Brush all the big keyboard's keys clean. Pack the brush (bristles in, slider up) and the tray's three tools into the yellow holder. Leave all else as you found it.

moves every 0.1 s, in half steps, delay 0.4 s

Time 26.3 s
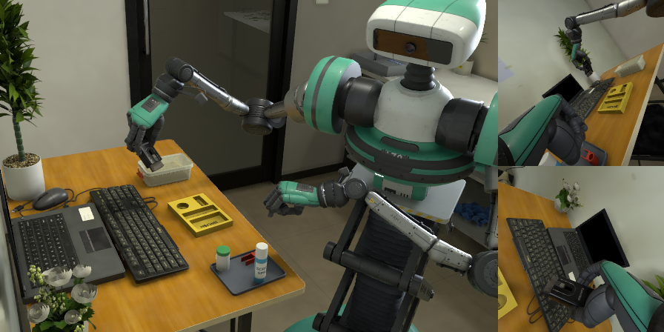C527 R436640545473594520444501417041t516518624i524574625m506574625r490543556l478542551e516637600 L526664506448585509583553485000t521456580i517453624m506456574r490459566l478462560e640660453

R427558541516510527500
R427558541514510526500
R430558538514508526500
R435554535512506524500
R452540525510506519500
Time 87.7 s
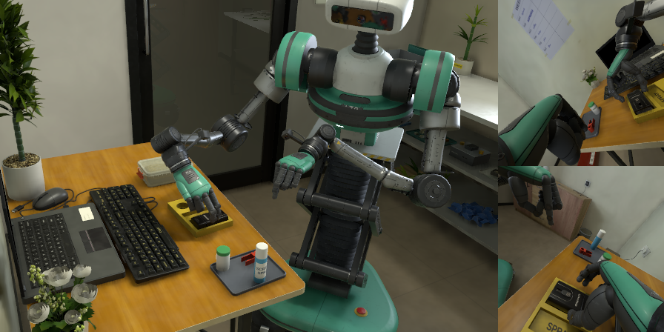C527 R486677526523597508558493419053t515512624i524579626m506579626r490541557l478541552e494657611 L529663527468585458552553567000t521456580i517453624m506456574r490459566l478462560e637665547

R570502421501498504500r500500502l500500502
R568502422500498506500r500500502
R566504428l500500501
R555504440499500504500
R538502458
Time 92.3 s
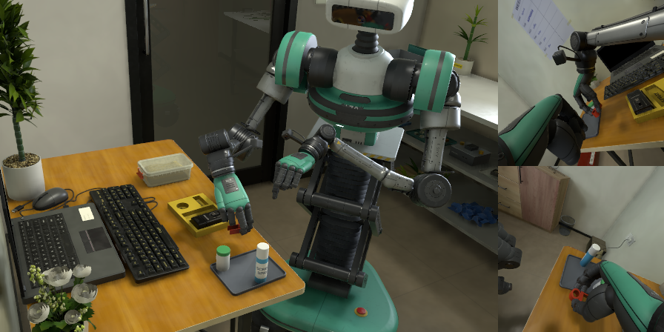C527 R508672508517598506527501404015t515530624i524559625m507560625r490542557l478541552e503661604 L529663527468585458552553567000t521456580i517453624m506456574r490459566l478462560e637665547

R470500546501538502500e514514543
R470500546501536502500e518514542
R472500546503536503500
R472500546503538503500
R471502548501538502500
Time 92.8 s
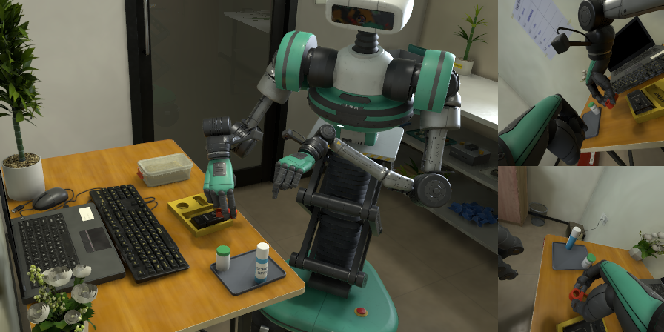C527 R499670520516599501492502400015t515530624i524559625m507560625r490542556l478542551e504665617 L529663527468585458552553567000t521456580i517453624m506456574r490459566l478462560e637665547

R469502548501536502500
R469506548501536502500
R469508550503538503500
R469510550503538503500
R469512550501536502500
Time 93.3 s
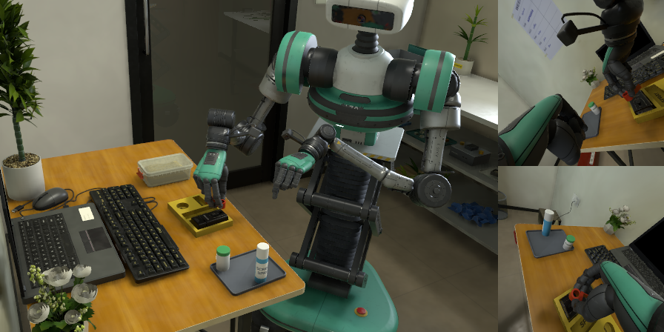C527 R492671531515599496461502408015t515530624i524559625m507560625r490542556l478542551e508667626 L529663527468585458551553567000t521456580i517453624m506456574r490459566l478462560e637665547

R471512548501534502500
R474510545501532502500
R479508532501526502500
R486506521501516502500
R493502511502508500500
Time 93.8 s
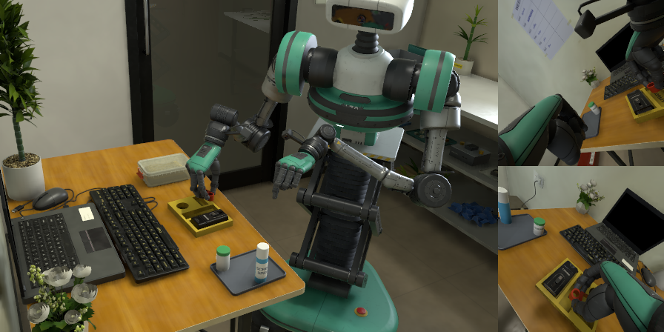C527 R483673544512599492432502427015t515530624i524559625m507560625r490542556l478542551e514669636 L529663527468585458552553567000t521456580i517453624m506456574r490459566l478462560e637665547

R497500503502502500500
hold
hold
R503506497500502500500
R503514495
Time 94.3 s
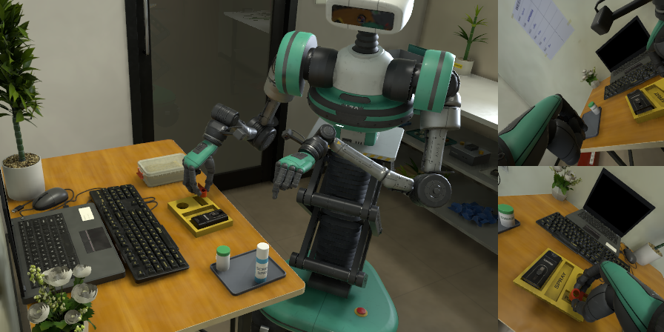C527 R478675552509599491419502442015t515530624i524559625m507560625r490542556l478542551e519669641 L529663527468585458551553567000t521456580i517453624m506456574r490459566l478462560e637665547

R503522495500504500500
R501524494
R501520496
R500514500
hold
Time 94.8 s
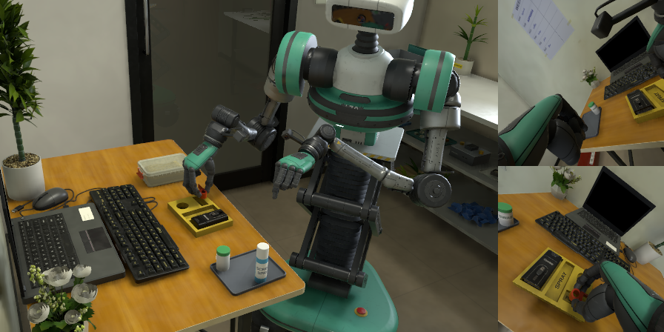C527 R478677551509599491418502443015t515530624i524559625m507560625r490542556l478542551e519669641 L529663527468585458551553567000t521456580i517453624m506456574r490459566l478462560e637665547

hold
hold
Rt501506499i500498500m499497499
Rt500501500i500499500m500499500
Rt500499500i500501500m500501500
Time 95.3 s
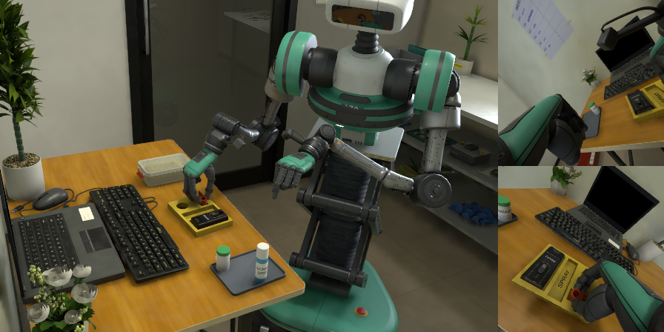C527 R478681550509599491417502444015t515530624i524559625m507560625r490542556l478542551e521670641 L529663527468585458551553567000t521456580i517453624m506456574r490459566l478462560e637665547

Rt500499500i500502500m500502500
Rt500498500i500502500m500502500
Rt500497500i500503500m500503500
Rt500494500i500508500m500508500r500500503l500499503
Rt500496500r500499504
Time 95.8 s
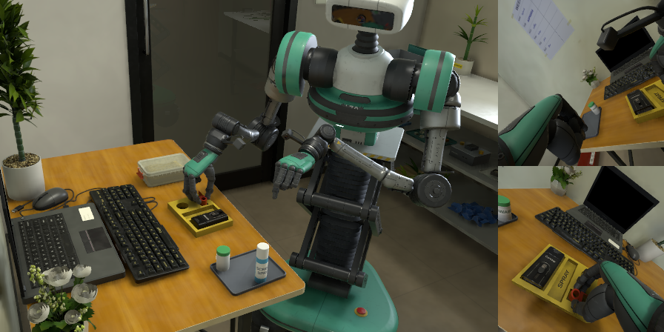C527 R478681550509599491417502444018t515529624i524561626m507561626r490542556l478542551e521670641 L529663527468585458551553567000t521456580i517453624m506456574r490459566l478462560e637665547

Ri500505500r500497504l501498506
Rr500499505l500499503
Rr500499505l500500503
Rr500500504l500500502
R500494500
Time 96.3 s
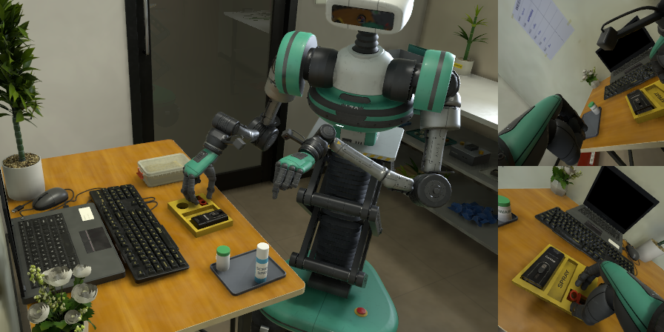C527 R478681550509599491417502444031t515523624i524569626m507570626r490542559l478541554e521670641 L529663527468585458551553567000t521456580i517453624m506456574r490459566l478462560e637665547

R500484500r500500501l501500501
R501468494r500500501l501500501
R504450485498502500500
R508438467495504497500l500499501
R514436446491506496500
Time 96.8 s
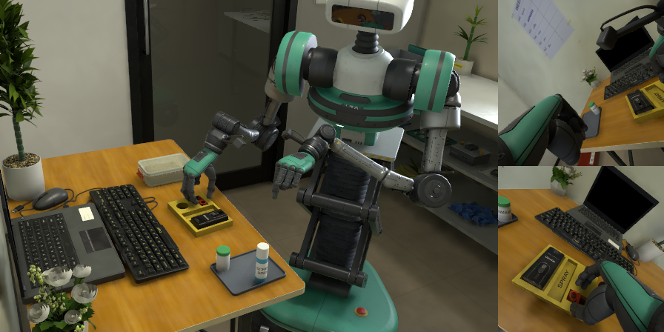C527 R478680550509599491417502444032t515523624i524570626m507570626r490540565l478540558e521670641 L529663527468585458551553567000t521456580i517453624m506456574r490459566l478462560e637665547

R518440428489508495500
R521446419487508493500
R525458411486508492500
R526474406483510494500
R527488402483510494500
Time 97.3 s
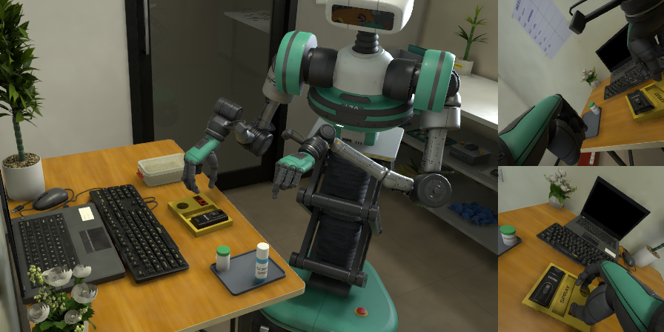C527 R481666542510598486416501446032t515523624i524570626m507570626r490540566l478539559e516670630 L529663527468585458551553567000t521456580i517453624m506456574r490459566l478462560e637665547

R527498402483510494500e497488450
R525510401483510494500e490486460
R525522403481510493500e488486468
R526530408483508494500e497488470
R522536413485508494500e492488475
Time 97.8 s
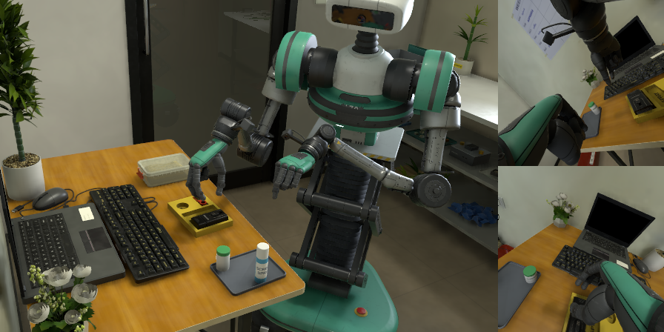C527 R488658517516595472412501453032t515523624i524570626m507571626r490540566l478539559e515668608 L529663527468585458551553567000t521456580i517453624m506456574r490459566l478462560e637665547

R518534428486508497500e497490479
R512528452488506497500
R509516473
R504508491
R500502498
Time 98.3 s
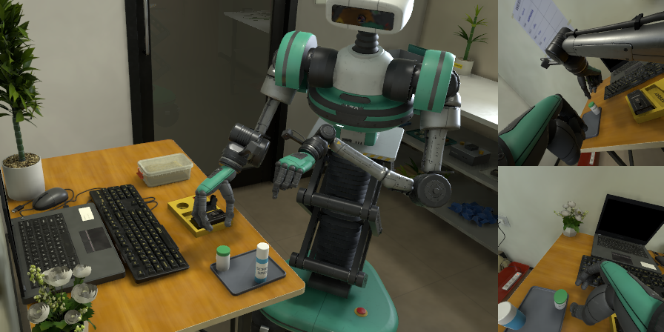C527 R495665490518588457408500461032t515523624i524570626m507571626r490540566l478539559e513664596 L529663527468585458551553567000t521456580i517453624m506456574r490459566l478462560e637665547

hold
hold
R502504500t500495500i500505500m500505500e495500503
R506512500i500506500e490500506
R509522496e494500507
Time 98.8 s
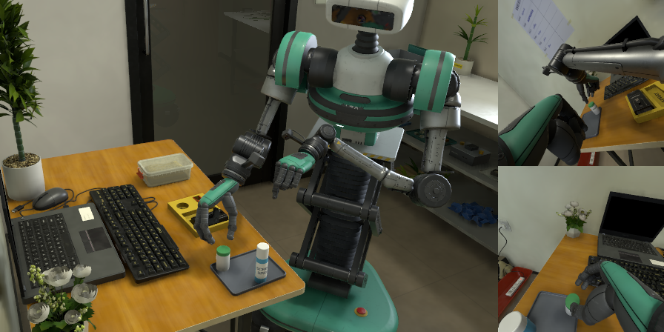C527 R496667486519587454408500462032t515523624i524570626m507571626r490540566l478539559e514664595 L529663527468585458551553567000t521456580i517453624m506456574r490459566l478462560e637665547

R510530494e492500508
R507532496e494500509
R503530497
R500520498
R502514499
hold
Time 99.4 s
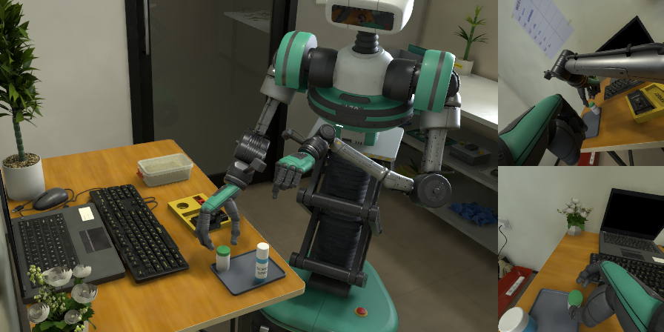C527 R498672485519587454408500462042t515518624i524576626m507575626r490540566l478539559e512664597 L529663527468585458551553567000t521456580i517453624m506456574r490459566l478462560e637665547

R500502500
hold
hold
Rt500506500i500494500m500494500
hold
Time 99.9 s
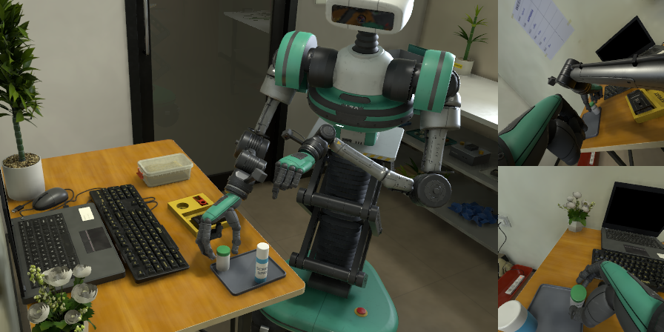C527 R498677484519587454408500462042t515518624i524576626m507575626r490540566l478539559e513664598 L529663527468585458551553567000t521456580i517453624m506456574r490459566l478462560e637665547

Rt500506500i500494500m500494500
Rt500505500i500493500m500494500
Rt500504500i500494500m500494500
Rt500501500i500498500m500498499
Rt501507498i499497499m500497498r500500499
Rt501513497i499495498m499495497r500500497l501500498
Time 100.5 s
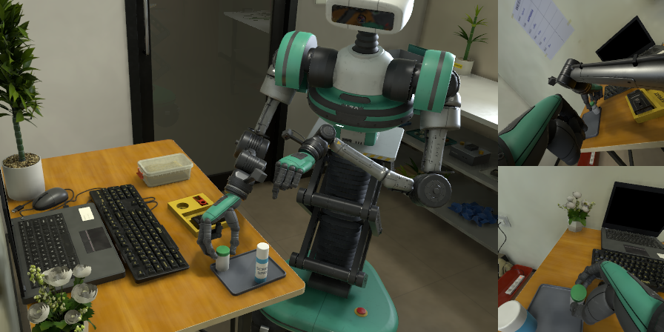C527 R498677484519587454408500462030t515524624i524569626m507569626r490540566l478539559e513664598 L529663527468585458551553567000t521456580i517453624m506456574r490459566l478462560e637665547

Rt501516496i499493498m499493498
Rm500493498r500500497l501501497
R502494500i499492498m500492498r500500497
R502486500r500500497l501500498
R497474505r500500497l500500498
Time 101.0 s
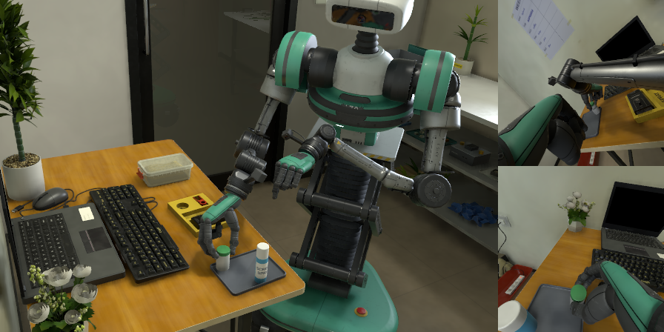C527 R498677484519587454408500462026t515525624i524566626m506567625r490540564l479539558e513664598 L529663527468585458551553567000t521456580i517453624m506456574r490459566l478462560e637665547

R490462516500498500500
R478460536500492500500r500501497l500500498
R467466557500488500500
R458474574502484500500r500501498l500501498
R454480583502482500500e455498577
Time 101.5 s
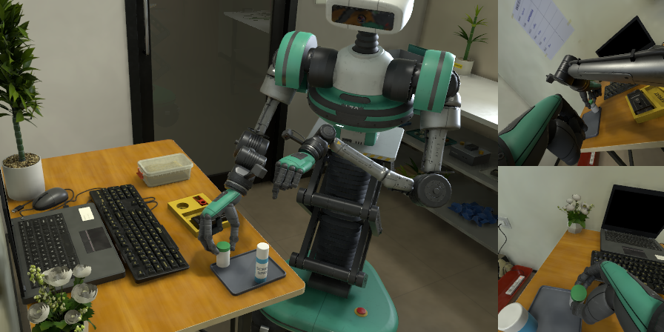C527 R498673485519587454408500462026t515526624i524566626m506566626r490540560l479540555e512664597 L529663527468585458551553567000t521456580i517453624m506456574r490459566l478462560e637665547

R450488588502482500500e457494586
R450492588502482500500r499501499l500501499e464490590
R450494588502480500500
R450498588502480500500
R450500588500480500500r500502499
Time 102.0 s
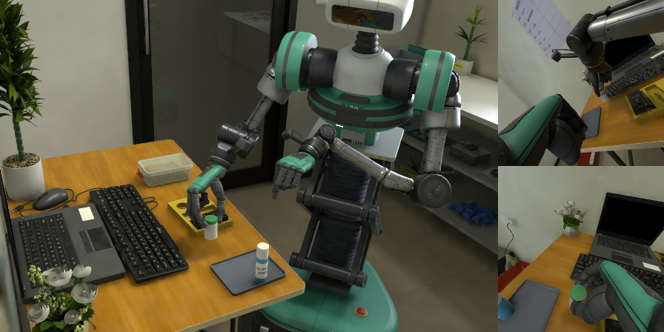C527 R488666503524587457413499450026t515526624i524566626m506566626r490541557l478541552e504664610 L529663527468585458552553567000t521456580i517453624m506456574r490459566l478462560e637665547

R450504588502482500500
R453506587502482500500
R456508582502484500500
R462508567502486500500
R474506545502490500500
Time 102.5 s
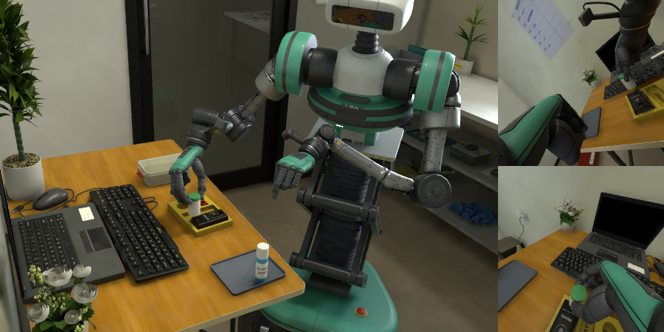C527 R475666527530588463424499435026t515526624i524566626m506566626r490543556l478542551e497660635 L529663527468585458552553567000t521456580i517453624m506456574r490459566l478462560e637665547

R487504526500494500500
R495502511
hold
hold
hold
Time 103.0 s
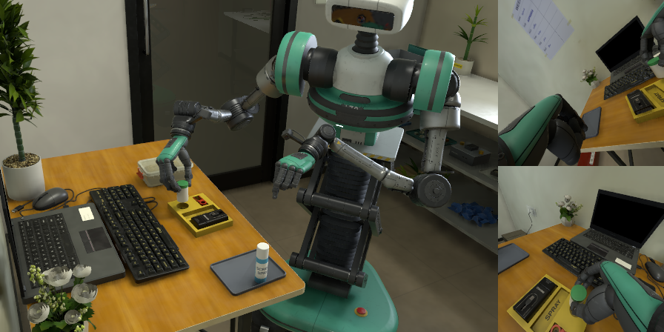C527 R466668544533589469432499426026t515526624i524566626m506566626r490543556l478542551e498656650 L529663527468585458552553567000t521456580i517453624m506456574r490459566l478462560e637665547

R502508500
R502516500502500500500
R502524500
R502530500502500500500
R501530502
R500524502
R500518500
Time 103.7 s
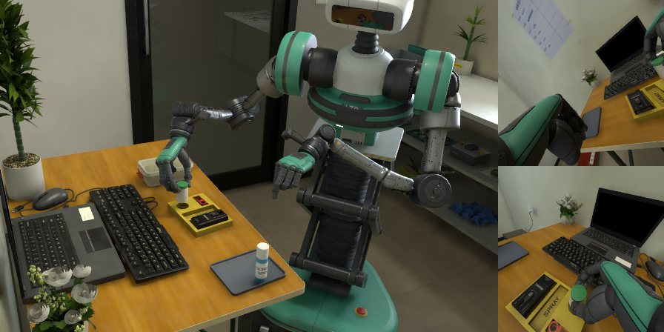C527 R465670545533589469433499426026t515526624i524566626m506566626r490543556l478542551e500656651 L529663527468585458551553567000t521456580i517453624m506456574r490459566l478462560e637665547

R502514500
hold
hold
R500500500
hold
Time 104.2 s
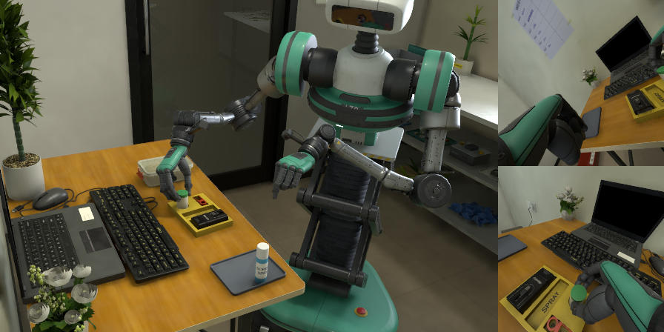C527 R465677545533589470433500426026t515526624i524566626m506566626r490543556l478542551e501657652 L529663527468585458551553567000t521456580i517453624m506456574r490459566l478462560e637665547

Rt501511498i499495499m500495498
Rt500504499i500498499m500498499
Rt500499500i500501500m500501500
Rt500499500i500501500m500501500
Rt500499500i500502500m500502500
Rt500498500i500503500m500503500
Rt500495500i500506500m500506500r500499501l500499501
Rt500496500r500499502l500499504
Rt500499500r500498506l500499503
Rr500499504l501499505
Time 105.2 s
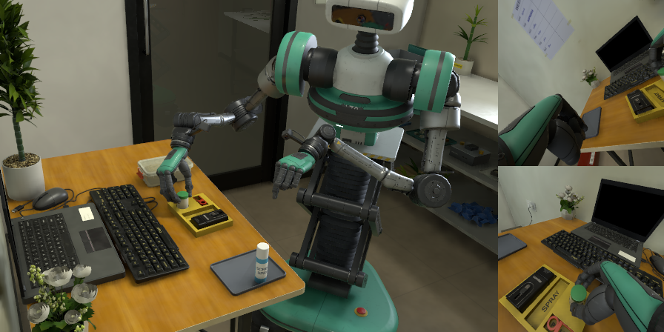C527 R466678545533589470433500426030t515523624i524568626m506569626r490543556l478542551e502657652 L529663527468585458551553567000t521456580i517453624m506456574r490459566l478462560e637665547

R500498500r500497504l501499504
R500490500r500498504l501499504
R500478498m500499500l500500502
R504464491499498498500
R512456478497494495500r500501501l500500501
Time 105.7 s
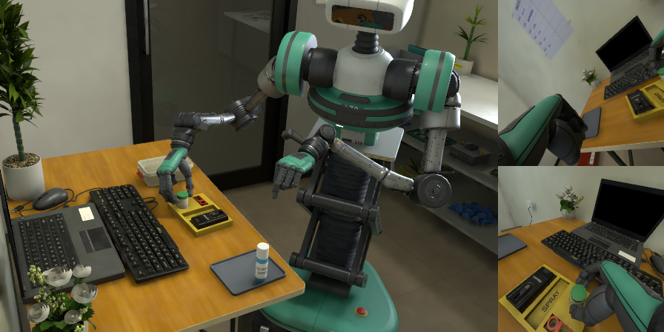C527 R466678545533589470433500426039t515520624i524574626m507574626r490541561l478540556e502657652 L529663527468585458551553567000t521456580i517453624m506456574r490459566l478462560e637665547

R524462457496490491500r500501501
R535476435495486486500r500501501
R546486419494482484500
R550490412490478483500
R553492408490478483500
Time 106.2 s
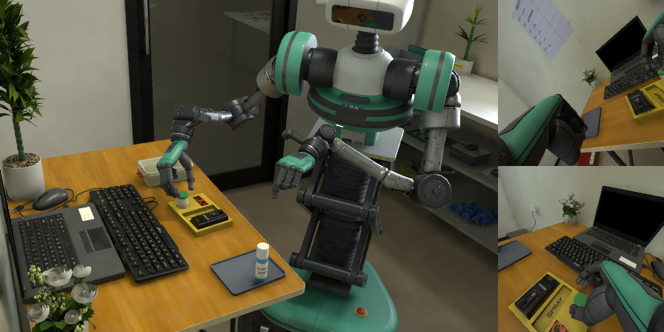C527 R468670542536588470435500424038t515520624i524574626m506573626r490540565l478539559e499656650 L529663527468585458551553567000t521456580i517453624m506456574r490459566l478462560e637665547

R553494408490478481500
R555494409490480481500
R555492409489480481500
R555492407489480481500
R555494407490478481500
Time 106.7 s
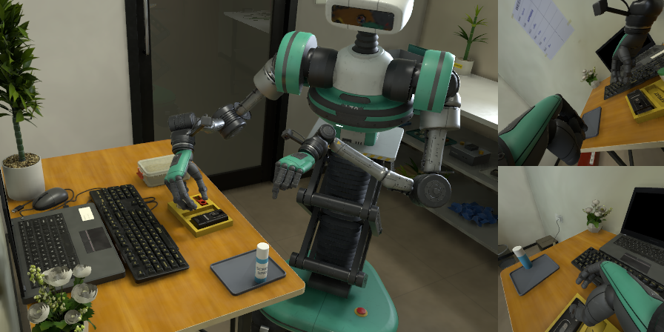C527 R482666518556579474452505412038t515520624i524574626m506573626r490540566l478539560e492657628 L529663527468585458551553567000t521456580i517453624m506456574r490459566l478462560e637665547

R555496407490478483500
R555494409490480483500
R554494413490480483500
R550494420492482483500
R539496438493488488500
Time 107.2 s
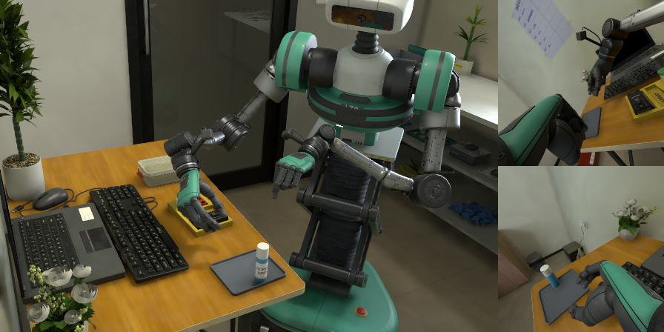C527 R496664496572567480470504405038t515520624i524574626m506573626r490540566l478539560e494657609 L529663527468585458551553567000t521456580i517453624m506456574r490459566l478462560e637665547

R527498459496492493500
R513500481
hold
hold
hold
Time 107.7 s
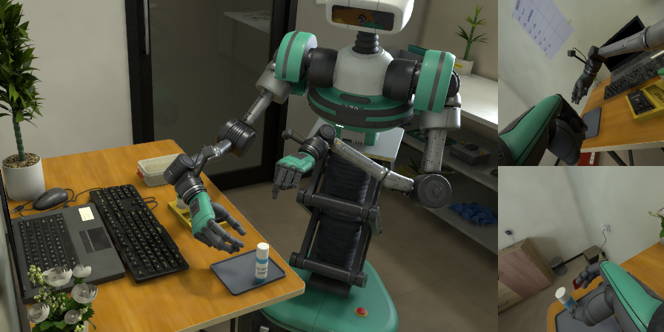C527 R508662476583555489486501401038t515520624i524574626m506573626r490540566l478539560e501649583 L529663527468585458551553567000t521456580i517453624m506456574r490459566l478462560e637665547

R510506501t500499500m500501500
R520516501
R533524500
R539528500
R537528499
R532524498
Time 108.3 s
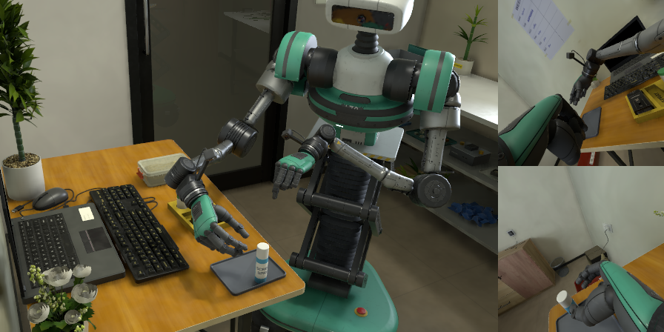C527 R509662475583555489486500401038t515520624i524574626m506573626r490540566l478539560e502649583 L529663527468585458551553567000t521456580i517453624m506456574r490459566l478462560e637665547

R523516498
R515512498
R508508500
hold
hold
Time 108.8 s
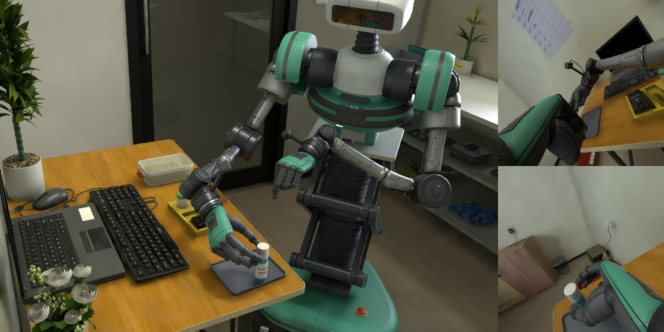C527 R518669475583555489486500401039t515520624i524574626m507574626r490540566l478539560e506653584 L529663527468585458551553567000t521456580i517453624m506456574r490459566l478462560e637665547

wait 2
Rt500503500i500496500m500496500
Rt500506500i500494500m500494500
Ri500494500m500494500
Rt500505500i500494500m500494500
Rt500504500i500494500m500494500
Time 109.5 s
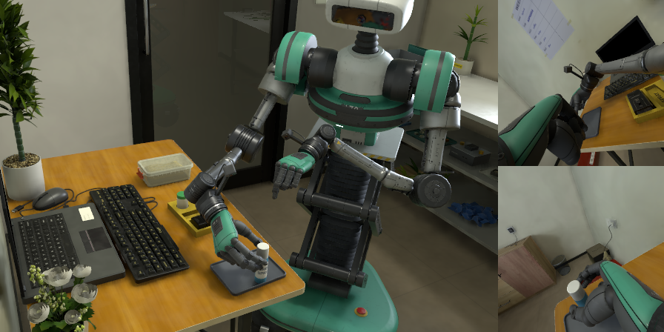C527 R520671474583555489486500401039t515520624i524573626m507574626r490540566l478539560e507654585 L529663527468585458551553567000t521456580i517453624m506456574r490459566l478462560e637665547

Rt500505500i500494500m500496500
Rt500500499m500499499
Rt501508498i499497499m500495498l501500499
Rt501515496i498495498m499492497r500500497l501500497
Rt502520494i498493497m499491496
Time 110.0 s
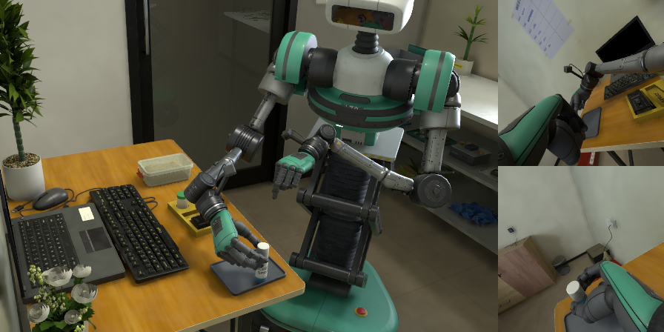C527 R520671474583555489486500401024t515526625i524563626m507565627r490540566l478539560e507654585 L529663527468585458551553567000t521456580i517453624m506456574r490459566l478462560e637665547

R500496500t502519495i499492497r500500497l501500497
R500488500m500491496r500500497l501500498
R498478501l500500498
R494466509499496504500t501518495m500491497r500500497l500500498
R489456520497494512500
R480460536495490519500r500501497l500501498
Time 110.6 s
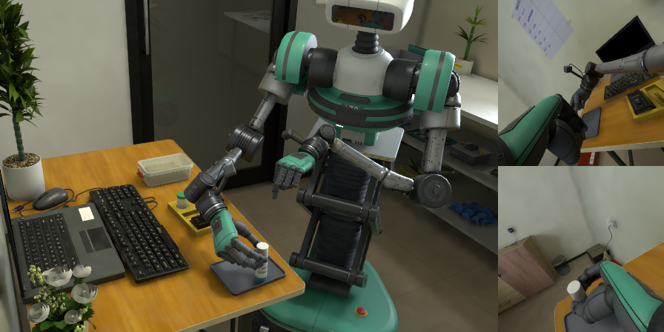C527 R520671474583555489486500401022t515527624i524563625m506564625r490540562l479539556e507654585 L529663527468585458551553567000t521456580i517453624m506456574r490459566l478462560e637665547

R474470551494486525500
R470474558492484531500
R468476560492482533500r499501499l500501498
R468480560492482531500
R470484560492482531500
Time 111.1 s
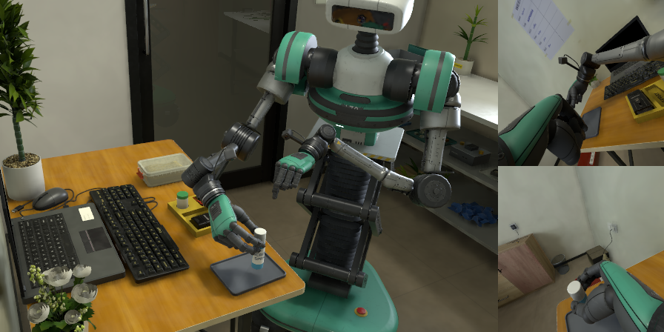C527 R518663479579561491490497401022t515527624i524563625m507565626r490540559l479540554e503653587 L529663527468585458551553567000t521456580i517453624m506456574r490459566l478462560e637665547

R472488561493482533500r500501499l500501499
R470492560493484533500
R470494560492484533500
R472496559492482531500
R472496559494482531500
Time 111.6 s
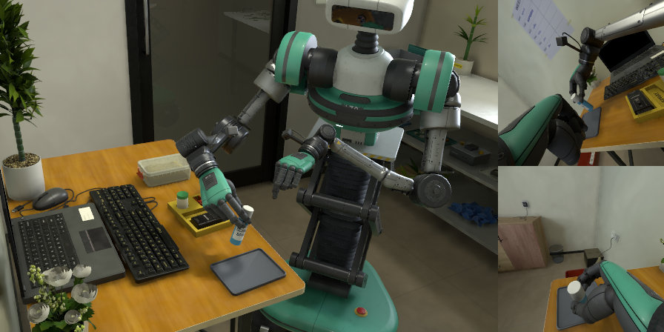C527 R509658495558581495507489401022t515527624i524563625m507565626r490542557l478541551e494653598 L529663527468585458552553567000t521456580i517453624m506456574r490459566l478462560e637665547

R472496559493482533500
R472500559492482533500
R472506559492484531500
R472518559494484531500
R474528559493482533500
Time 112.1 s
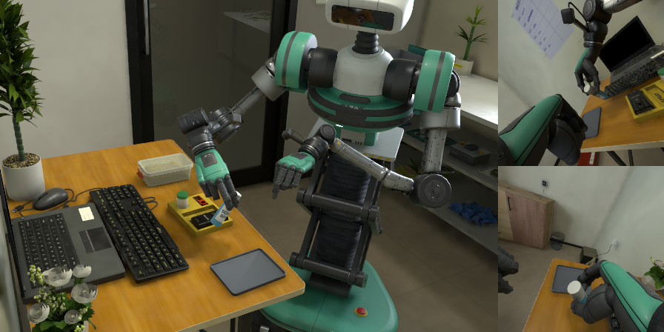C527 R499658513528596495527487405022t515527624i524563625m507565626r490542556l478542550e485650615 L529663527468585458552553567000t521456580i517453624m506456574r490459566l478462560e637665547

R474534559493482533500
R475536558493484533500e508494574
R475536556494484531500e515496570
R476534552494486530500
R481526541496490522500
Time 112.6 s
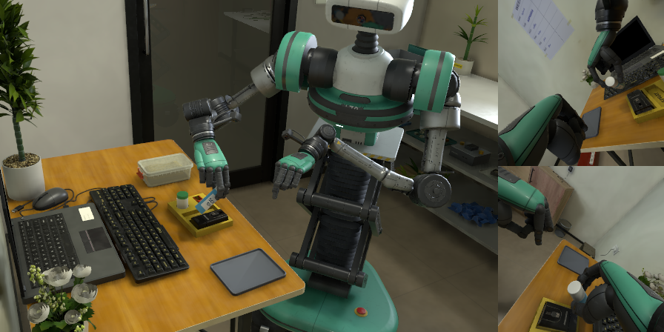C527 R492662527502600490543491410022t515527624i524563625m507565626r490542556l478542550e483648629 L529663527468585458552553567000t521456580i517453624m506456574r490459566l478462560e637665547

R489516526498492514500
R495506511498496508500
R499502504
R500500500
hold
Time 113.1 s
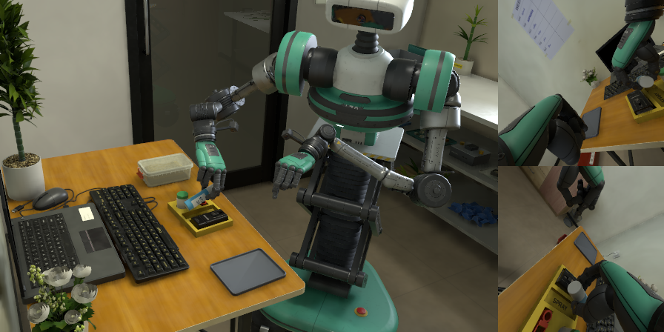C527 R484671541476595482557499418022t515527624i524563625m507565626r490542556l478542550e487646648 L529663527468585458552553567000t521456580i517453624m506456574r490459566l478462560e637665547

R500500500
R500506500500500502500
R500514500497500505500
R500524500496500507500
R500530502496500507500
R500528502497500505500
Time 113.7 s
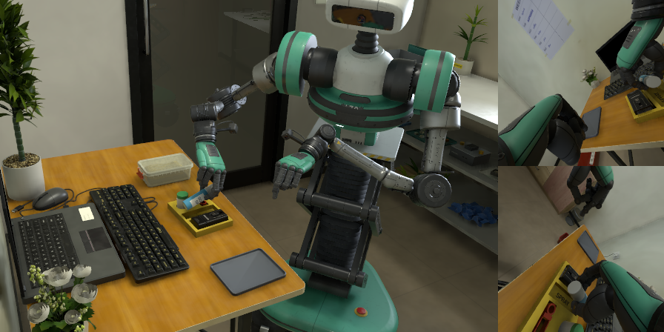C527 R484672541474595482557500418022t515527624i524563625m507565626r490542556l478542550e487646649 L529663527468585458552553567000t521456580i517453624m506456574r490459566l478462560e637665547

R501524502
R502518500
R500512500
R500506500
hold
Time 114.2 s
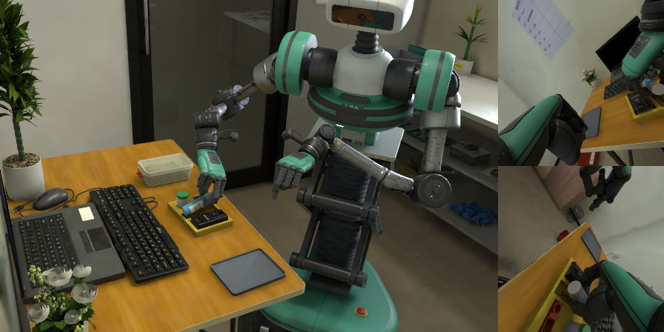C527 R483678541469593479557500418022t515527624i524563625m507565626r490542556l478542550e490648651 L529663527468585458551553567000t521456580i517453624m506456574r490459566l478462560e637665547

hold
hold
Rt500509498i499496499m500495498
Rt499500500i500499500m500499500
Rt500499500i500501500m500501500
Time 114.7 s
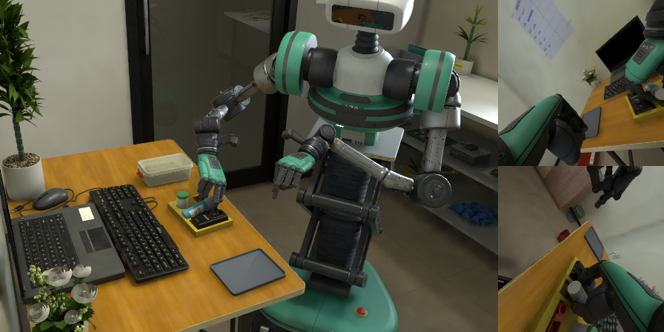C527 R483681541469593478557500418022t515527624i524563625m507565626r490542556l478542550e491648652 L529663527468585458551553567000t521456580i517453624m506456574r490459566l478462560e637665547

Rt500499500i500502500m500502500
Rt500499500i500503500m500502500
Rt500498500m500502500
hold
Rt501500500i500502500m500502500r500499502l500499502
R500494500t500501500i500502500r500499504l500499503
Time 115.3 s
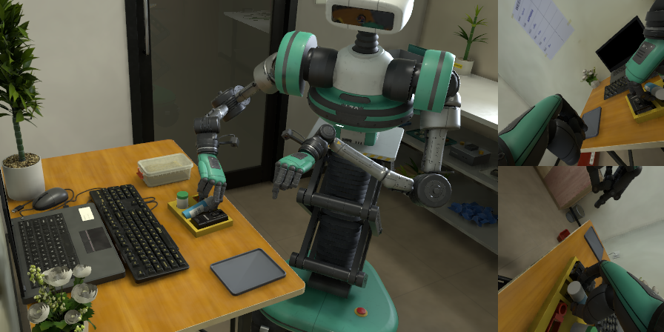C527 R483681541469593478557500418027t515525624i524565625m507567626r490542556l478542550e491648652 L529663527468585458551553567000t521456580i517453624m506456574r490459566l478462560e637665547

R500484500i500502500l501498506
R499468504t500501500r500499506l501499503
R495452511
R489440526r500499505l500500502
R482436547r500500502
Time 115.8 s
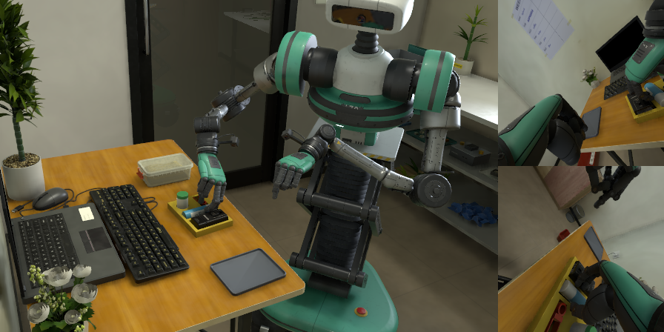C527 R483680541469593478557500418030t515524624i524568625m507569626r490541559l478541553e491648652 L529663527468585458551553567000t521456580i517453624m506456574r490459566l478462560e637665547

R473436563r500500502
R471440571500500498500l500500502
R476452562
R483466543
R488480524l501499501
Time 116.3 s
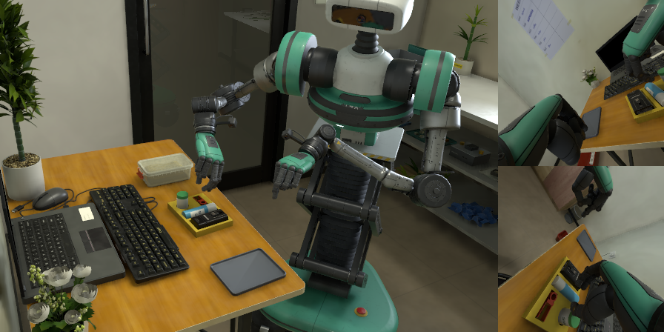C527 R480666549469593478557500418029t515525624i524569625m507569626r490540565l478540557e490645655 L529663527468585458552553567000t521456580i517453624m506456574r490459566l478462560e637665547

R493492511
hold
hold
hold
hold
